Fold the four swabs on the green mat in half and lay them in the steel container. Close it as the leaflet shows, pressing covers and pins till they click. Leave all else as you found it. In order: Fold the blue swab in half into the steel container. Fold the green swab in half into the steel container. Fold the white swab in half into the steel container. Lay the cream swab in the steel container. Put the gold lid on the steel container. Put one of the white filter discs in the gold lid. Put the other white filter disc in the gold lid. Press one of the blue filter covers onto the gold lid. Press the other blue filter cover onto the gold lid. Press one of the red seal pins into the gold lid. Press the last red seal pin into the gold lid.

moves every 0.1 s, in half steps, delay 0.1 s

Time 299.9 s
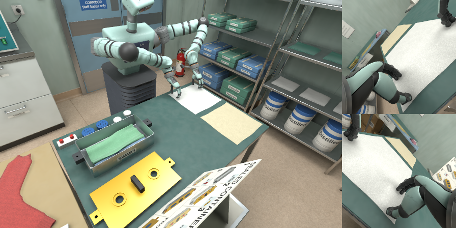C540 R516665495501600499564498423046t513510604i518569605m503569605e453587466 L554665526500600499436501577046t512490605i518431605m503431605e561584605

Lt500501500
hold
Lt500502500
Rt500498501
hold
Rm500501501
Rt500505500i500495500m500495500 Lt500495500i500505500m500505500
R498502500498500500500t500511500i500489500m500490500 Lt500489500i500511500m500511500
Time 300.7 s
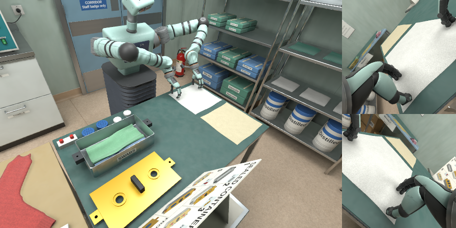C540 R516665495501600499564499423046t512510605i518569605m503569605e453587466 L554665526500600499436501577046t512490604i518431605m503431605e561584605

Ri500488500m500488500 L498500502t500488500i500512500m500512500
Rt500505500i500488500m500488500 Lt500498500i500512500m500507500
Rt501508498i500496499m500498499 Lt501485497i500509498m500505498
Rt502528492i499485495m500493497 Lt503467489i499519493m500509496
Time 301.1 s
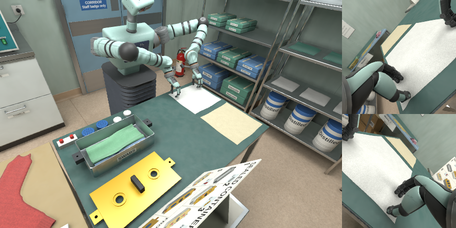C540 R516664495501600499564499423032t512512605i518556606m503557605e453587467 L554665526500600499436501577030t513485605i518445605m503440605e561584606

Rt505543483i499477490m500489495 Lt506454478i499525487m500515494
Rt506545479i499475488m501486495 Lt505462480i499522489m500514495
Rt499488504i501510504m500503502 L496496499500500500500t504477486i499517491m501511497
R496496501500500500500t500494503i503506503m500506504 L496496501t500515508i501492504m500495505
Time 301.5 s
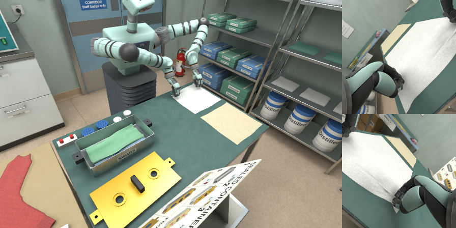C540 R516665495501600499564499423000t513534600i515545602m504546601e453588467 L554665526500600499436501577000t512458597i517456601m503454600e561584605

Rt502511497i501494499m500500502 Lt502505504i500499501m500496503
Rt504529485i500481491m500489496 Lt503488495i499511496m500503500
Rt505535478i499476487m500486494 Lt506468478i498523487m500512494
Rt505531479i499477487m500488494
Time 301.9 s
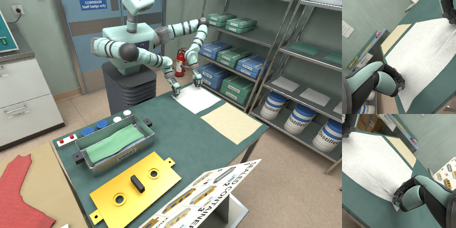C540 R516665495500600499564499423000t513536601i517546603m504546602e453588467 L554665526500600499436501577000t513460600i518455603m504453603e561584605

Rt505528483i500479489m501492497 Lt501515505i500492502m500493503
Rt504522488i499482492m501495498 Li501488504
Rt503516493i499486495m501497500 Lm501491504
Rt502511496i499489496m500497500
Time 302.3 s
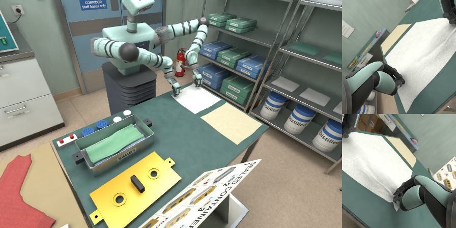C540 R516665495500600499564499423000t513537601i518546604m504544602e453587467 L554665526500600499436501577000t512456598i518455603m503453603e561584605

Rt501508498i499491497m500498500 Li499494502m500495502
Rt501507498i500492497 Lt500506502m500495502
Rt501504499i500494498m500499500 Lt500506501i499496501
Rt501501500i500495499m501500500 Lt500506501
Rt501500500i500497499 Lt500506501m501496501
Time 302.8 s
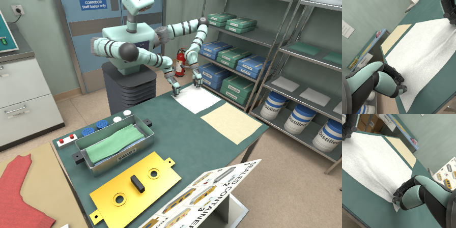C540 R516665495501600499564499423000t513536603i517546605m503544604e453587467 L554665526500600499436501577010t513471604i518449605m503449605e561584605

hold
Rt501506498i500494498m500498500 Lt500505501i500497501
Rt502512496i500491497m500497499
Lm500497502
Ri499491496m500497498 Lt500505502m499498502
Rt501512495i499490496m500496498
hold
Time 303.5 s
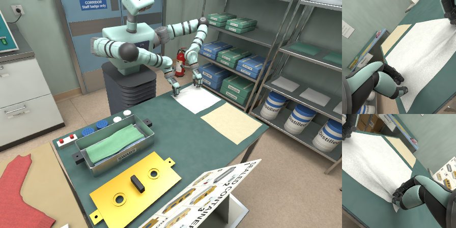C540 R516665495501600499564499423000t513535603i518545605m504544604e453587467 L554665526500600499436501577014t513474604i517447606m504447605e561584606

Lt500504501i500499500
Li500502500
hold
L498502502t500506500i500500499m500495500
L498498502t500513499i500493499m500489500
L498494502t501521498i500487499m500481499
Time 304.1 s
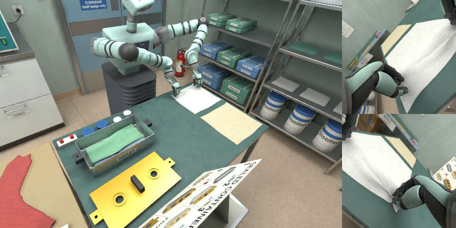C540 R516665494501600499564499423000t513535603i518545605m504544604e453587467 L554665526500600499436501577014t512474605i517447606m503447606e561584605

L498488502t501526498i500483500m500476498
L498488502t500515499i500486500m500486499
L498490500t500504500m500496500
L496494497t500497501
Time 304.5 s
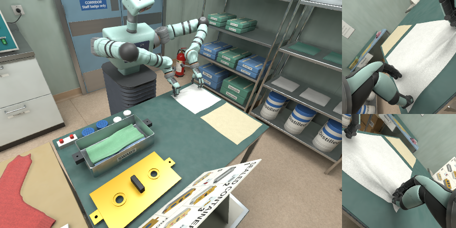C540 R516665494501600499564499423000t513535603i518545605m504544604e453587467 L554663526500600499436501577057t513497604i517431605m503425604e561583606

Lt500496501
hold
Lm500501500
hold
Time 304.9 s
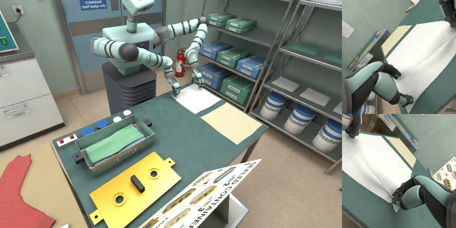C540 R516665494501600499564499423000t513535603i518545605m504544604e453587467 L554663526500600499436501577054t513494605i518428605m503427605e561583606

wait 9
L500502498
L503506496
L501504496
hold
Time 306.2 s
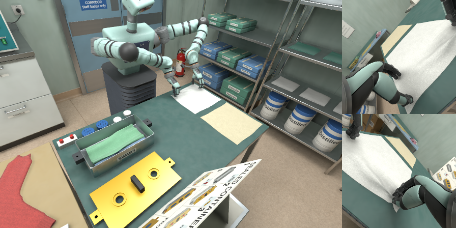C540 R516665494501600499564499423000t513535603i518545605m504544604e453587467 L554664525500600499436501577054t513494605i518428605m503427605e561583605

hold
L498498502
hold
L498500502
L498502500
L498502500
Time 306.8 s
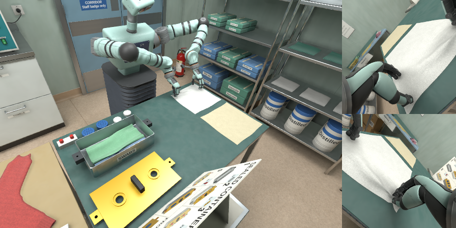C540 R516665494501600499564499423000t513535603i518545605m504544604e453587467 L554665525500600499436501577054t513494605i518428605m503427605e561584605

L498504500
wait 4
Lm501499501
hold
hold
Lt500494500i500506500m500505500
Lt500489500i500512500m500511500
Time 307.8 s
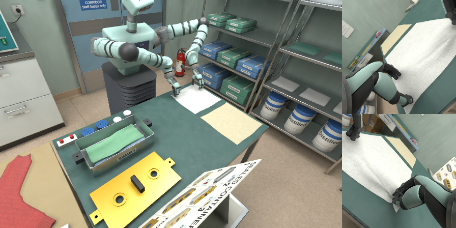C540 R516665495501600499564499423000t513535603i518545605m504544604e453587467 L554665525500600499436501577054t512494605i518428605m503428605e561584605

Lt500488500
Lt501500500i500505500m501500500
Lt501492499i500504499m501503499
Lt502474495i500514496m501509498
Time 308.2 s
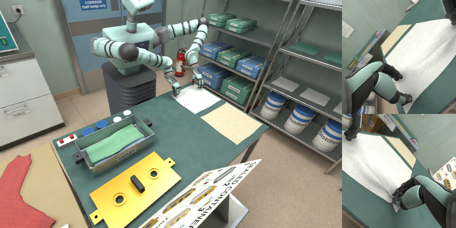C540 R516665495501600499564499423000t513535603i519545605m504544604e453587467 L554665525500600499436501577044t512492605i517438605m503432605e561584605

Lt504458486i499525491m500515496
L500502500t505453482i499526490m500517496
Li500519492m500515496
Lt502482492i500513496m500509499
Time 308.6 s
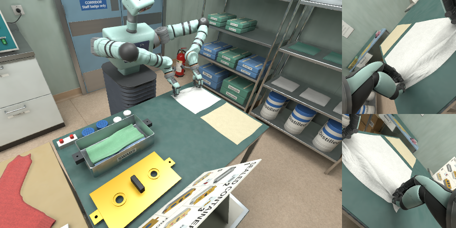C540 R516665494501600499564499423000t513535603i518545605m504544604e453587467 L554666525500600500436500577002t514465599i519454601m504446602e561584604

Lt502490497i498511498m500504501
Lt501495499i499508499m500502501
Lt500501501i496503500m500501501
Lt501502502i498503500m500501501
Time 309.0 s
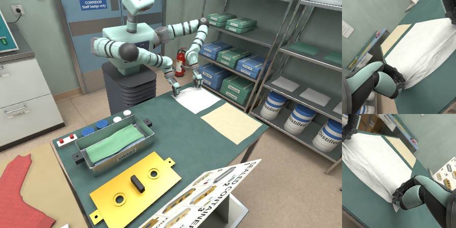C540 R516665494501600499564499423000t513535603i518545605m504544604e453587467 L554665525500600499436501577000t512465601i519455603m503450603e561584605

Lt501503502i499502500m500501501
hold
L498500502t501502501i499501500m500500501
hold
Lt502497499i500504499m500502500
Lt502491497i500508497m500504499
Lt502490497
Li499508497m500504499
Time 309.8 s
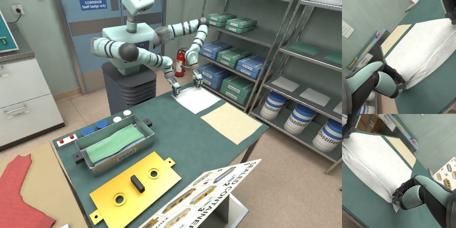C540 R516665494501600499564499423000t513535603i518545605m504544604e453587467 L554665525500600499436501577001t512468603i518457604m503452604e561584605

Lt502489496
Li499509497m500503499
hold
Lm500503499
Lt502488496i499510496
Lm500503499
hold
Lm501504499
Lt502488495i497510496
R498498502 L496500501
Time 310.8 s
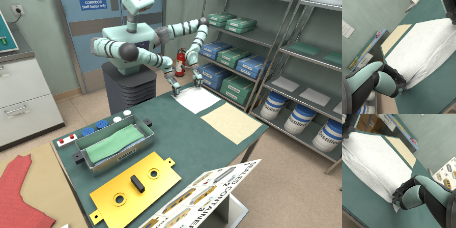C540 R516665495501600499564499423000t513535603i518545605m504544604e453587467 L554665525500600499436501577000t513468603i519457605m503454604e561584605

R498496502 L496496501
R500490500 L498492502t503487496
R498486500 L498486500i500511496
R498482500 L496482499
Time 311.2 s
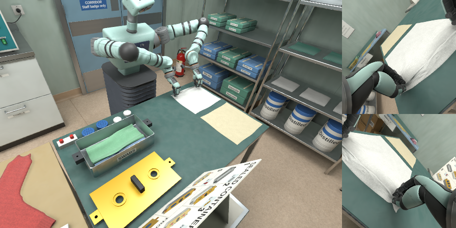C540 R516664494500600499564499423000t513535603i519545605m504544604e453587467 L554664525500600499436501577000t511468603i517457605m504455604e561584605

R498480498 L496480499t503486495m500504499
R498476498 L498476498
R498474498 L498472498502500498500i497511495
R498476498 L498474500t502486494m500504498
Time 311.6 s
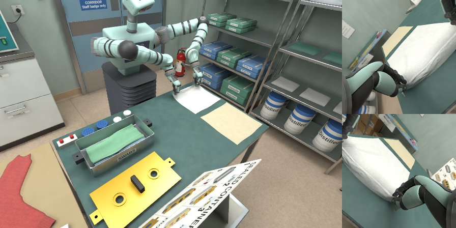C540 R517660494500600499564499423000t513535603i519545605m504544604e452584467 L554661525500600499436501577000t512468604i520458605m504455604e560582606

R498478498 L498478500t502485494i496511495m500505498
R498482498 L498482500
R498484500 L498484498
R498488500 L498486500
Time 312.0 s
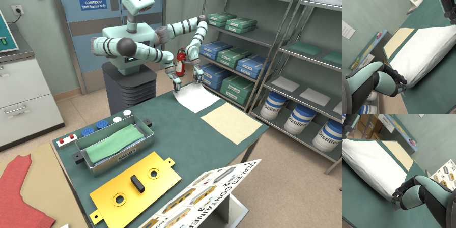C540 R517656494500600499564499423000t513535603i519545605m504544604e450581466 L554656524501600500436500577000t511467603i520460605m504456604e559580607

R498490500 L498490500
L498494500
hold
hold
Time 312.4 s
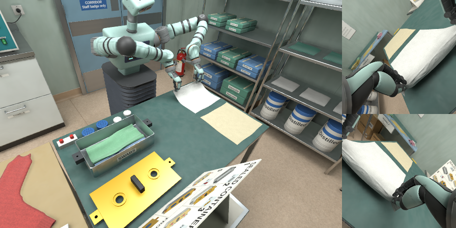C540 R517654494500600499564499423000t513535603i519545605m504544604e450580467 L555654524501600500436500577000t511467603i520459605m504456604e559580608

R498490498 L498488500
R498480498 L498480500
R501472496 L500472498
R501464496 L501464496
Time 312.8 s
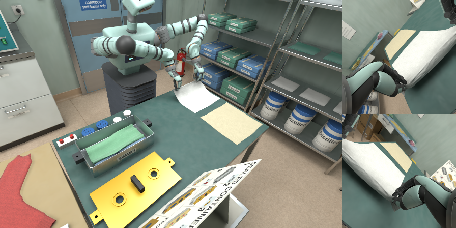C540 R517652493500600499564499423000t513535603i519545605m504544604e449579467 L555652524501600500436500577000t511467603i520459605m504456604e559579608

R503454494 L503454494t503485495
R503448492500500498500 L503446494498498500500
R503444492 L503444494
R505444495 L503444494500500498500i496512495m500506498
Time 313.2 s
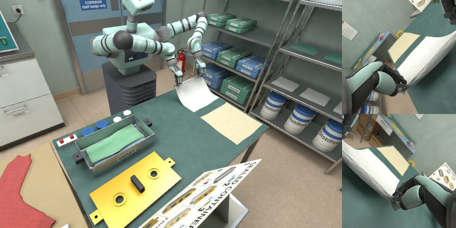C540 R519642492501600499564499423000t513535603i519545605m504544604e447574467 L556642523501600499436501577000t511466604i520459605m504456605e557577611

R503444494 L503444494t503485494
R503444494 L503444494
R503444496498500500500 L501444496e491482503
R501444496 L501442496498500500500t503484494e491482503
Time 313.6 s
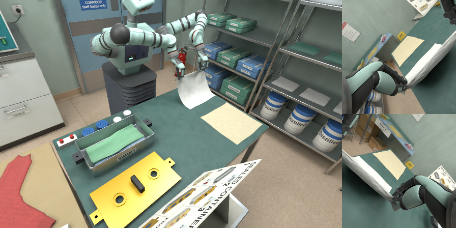C540 R520630490501600499564498423000t513535603i519545605m504544604e444568468 L557630521501600500436501577000t511467604i520460605m503456605e556574612

R498444498 L500442498e494488501
R498442498 L498442500e494488499
R498444500 L498444500e494486499
R496444499 L498444500
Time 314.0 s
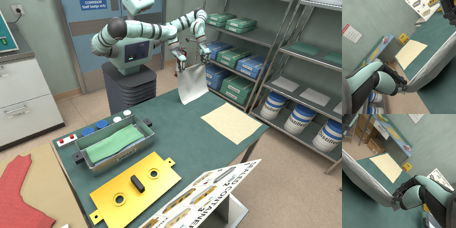C540 R521618490501600498564498423000t513535603i519545605m504544604e441562470 L558618521501600499436502577000t511466604i520460605m503456605e554570614

R494446499e489486504 L496446499
R494446497 L492446497
R489452494 L489450494
R483456491 L485456491
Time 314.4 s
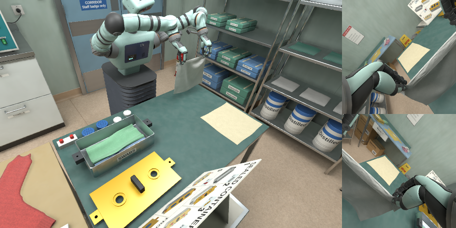C540 R520606489501600498564498423000t513535603i519545605m504544604e439558472 L557606520501600499436502577000t511466604i520460605m503456605e552568613

R478462486 L478464486
R474468483 L473468483
R469476478 L469474478
R464480475 L464480475
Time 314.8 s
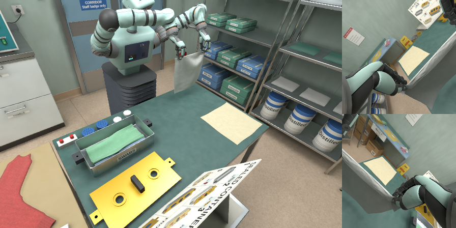C540 R516599486501600498564498423000t513535603i519545605m504544604e433554471 L553599517501600499436502577000t511466604i520460605m503456605e551564610

R458484472 L458486472e488472463
R455488470 L455488470
R455490468 L455488470
R455490468 L455490470
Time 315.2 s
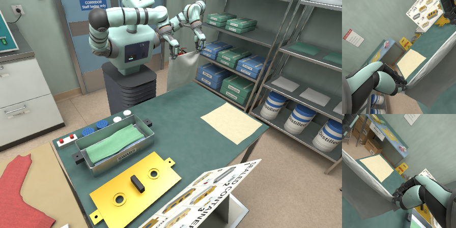C540 R507596480502600498564498423000t513535603i519545605m504544604e424553467 L544597510501600499436502577000t511466604i520460605m503456605e549558602

R455490468 L455492470500500500500
R455492470502498500500 L455490470
R455492470 L455490470
R455490468500500502500 L455490470500500500500
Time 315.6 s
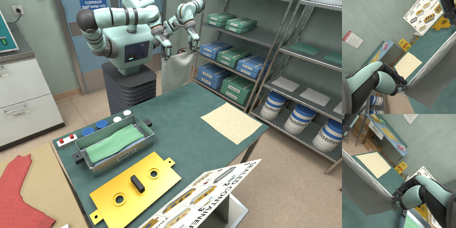C540 R497595472502600499565498424000t513535603i519545605m504544604e413554462 L534595503501600499436501577000t511466604i520460605m503456605e545553593

R455490468 L455490470
R455490470 L455492470
R456490470 L456492470
R456490470 L456490470500500500500
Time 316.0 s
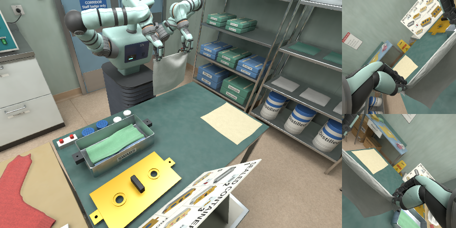C540 R487593465501600499565499424000t513535603i519545605m504544604e402556460 L524594496501600500435501576000t511466604i520460605m503456605e540548584

R456490470 L456490470
R455490470 L456490470
R455490470 L456490472
R456490470 L456492472
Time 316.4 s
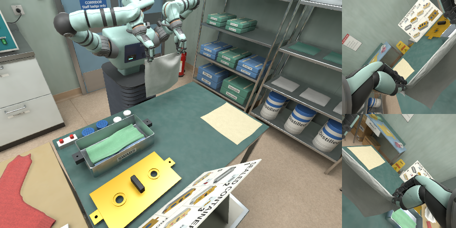C540 R478592458501600499565499424000t513535603i519545605m504544604e391558458 L515592489501600500435501576000t511466604i520460605m503456605e534545575

R456490470 L456492472
R456490470 L456490470500498502500
R458490470 L456490470
R458492470 L456490472
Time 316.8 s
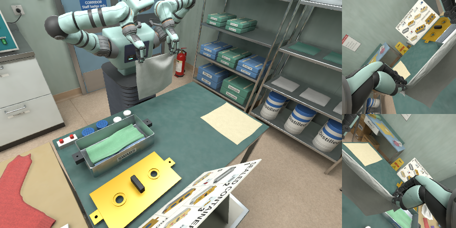C540 R468590450501600499565499424000t513535603i519545605m504544604e381562459 L505591482501600500435500576000t511466604i520460605m503456605e527543567

R456490472 L458490472
R458490472 L460490473
R464490475500498500500 L463492477
R471492481 L471494483
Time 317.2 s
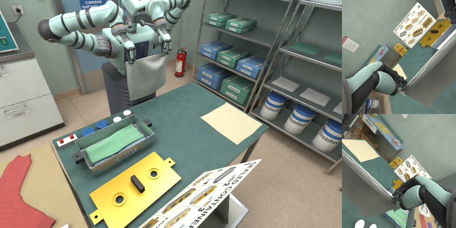C540 R458589443501600499565499424000t513535603i519545605m504544604e372566460 L495589475501600501435500576000t511466604i520460605m503456605e518542559

R480494488500500502500 L478494488
R487494494 L485494493
R492494497 L494496499
hold
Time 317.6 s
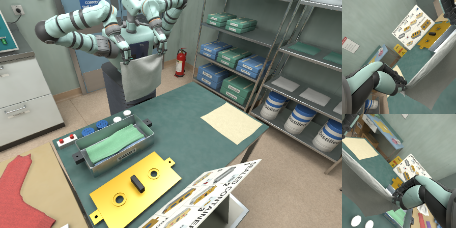C540 R454588440500600499565499424000t513535603i519545605m504544604e368568460 L491588472501600500435500576000t511466604i520461605m503456605e514542555

hold
hold
hold
R501496504
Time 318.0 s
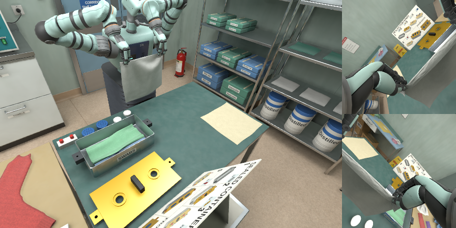C540 R454588440500600499565499424000t513535603i519545605m504544604e367568461 L491589471501600500435500576000t511466604i520461605m503456605e514542555

R503496507 L503496505
hold
L503498507
hold
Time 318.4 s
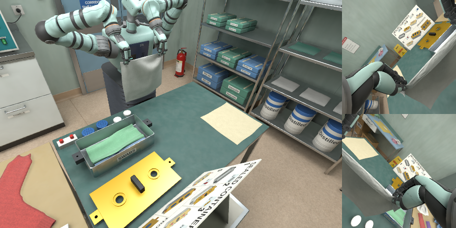C540 R454588440500600499565499424000t513535603i519545605m504544604e368567460 L491588472501600500435500576000t511466604i520461605m503456605e514542555

hold
hold
hold
hold
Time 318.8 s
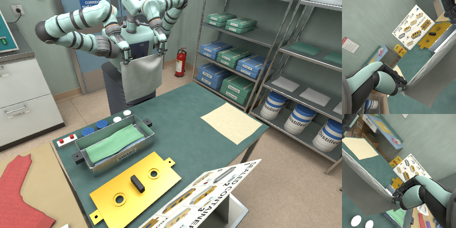C540 R454588440500600499565499424000t513535603i519545605m504544604e368567460 L491589472501600500435500576000t511466604i520461605m503456605e514542555

hold
hold
hold
hold
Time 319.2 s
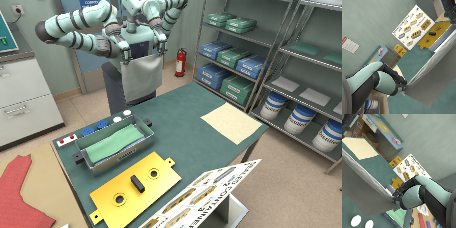C540 R454588440500600499565499424000t513535603i519545605m504544604e368567460 L491589472501600500435500576000t511466604i520461605m503456605e514542555

hold
B501498500
B503491500
B507481501
L495498495 B511469501
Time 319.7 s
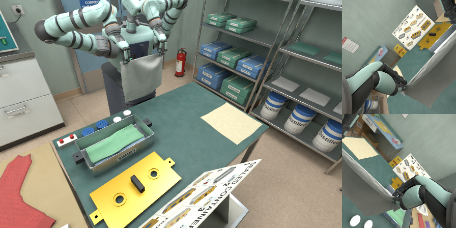C540 R454588439500600499565499424000t513535603i519545605m504544604e367568459 L491588471500600500435500576000t511466604i520461605m503456605e513542553

B515459501
B518452501
B520446501
B522442501
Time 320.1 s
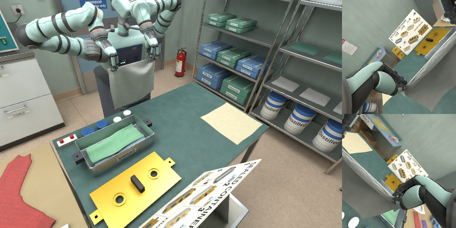C540 R443588420500600499565499424000t513535603i519545605m504544604e358568443 L480589452501600500434500575000t511466604i520461605m503456605e504542538

L499496506 B522441501
B521443501
B520447501
B518453501
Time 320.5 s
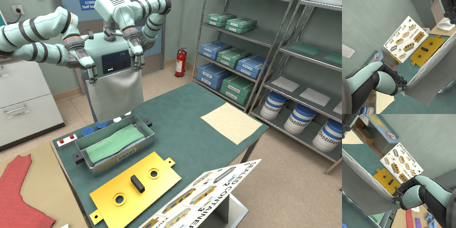C540 R430588396500600500566499425000t513535603i519545605m504544604e345568419 L467589428501600500434500575000t511466604i520461605m503456605e491542514

B515461501
B511471501
B507482501
B502493500
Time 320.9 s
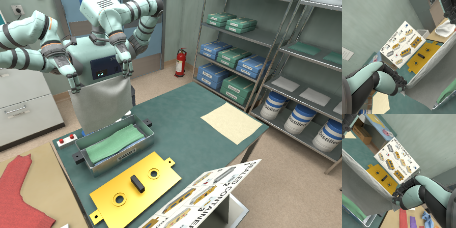C540 R422588381500600500566499425000t513535603i519545605m504544604e337567402 L459589413501600501434500575000t511466604i520461605m503456605e482542498

hold
R503494509
hold
hold
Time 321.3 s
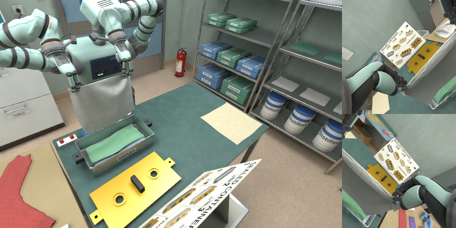C540 R423588382500600499566499425000t513535603i519545605m504544604e336567400 L459588414500600500434501575000t511466604i520461605m503456605e481542497

hold
hold
hold
hold
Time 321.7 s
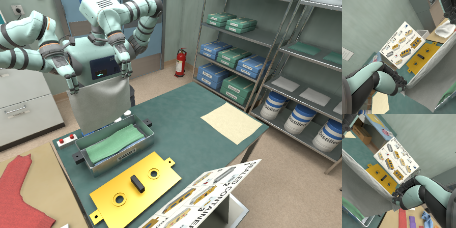C540 R422588381500600500566499425000t513535603i519545605m504544604e336568400 L459589412501600500434500575000t511466604i520461605m503456605e481542496

hold
L500498502
hold
hold
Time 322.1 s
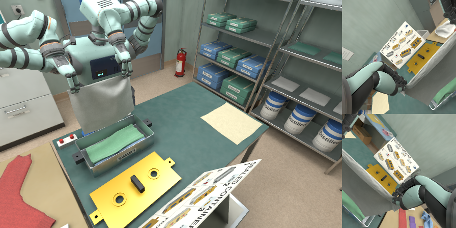C540 R422588381500600499566499425000t513535603i519545605m504544604e336567400 L459589413501600500434500575000t511466604i520461605m503456605e481542496

hold
hold
hold
hold
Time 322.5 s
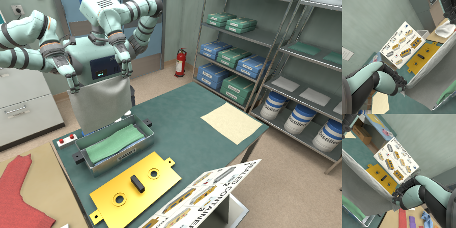C540 R422588381500600499566499425000t513535603i519545605m504544604e336567400 L459589413501600500434500575000t511466604i520461605m503456605e481542496

hold
hold
hold
hold
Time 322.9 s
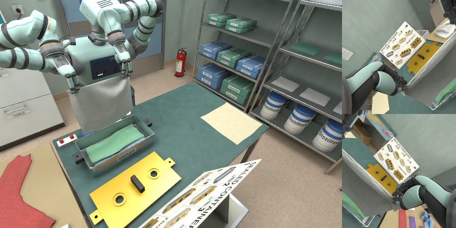C540 R422588381500600499566499425000t513535603i519545605m504544604e336567400 L459589413501600500434500575000t511466604i520461605m503456605e481542496

hold
hold
hold
hold
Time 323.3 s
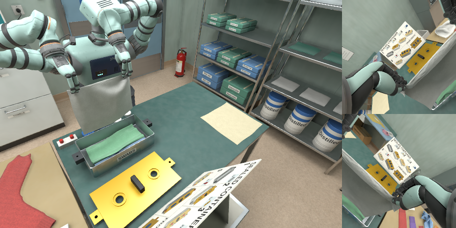C540 R422588381500600499566499425000t513535603i519545605m504544604e336567400 L459589413501600500434500575000t511466604i520461605m503456605e481542496

hold
hold
hold
hold
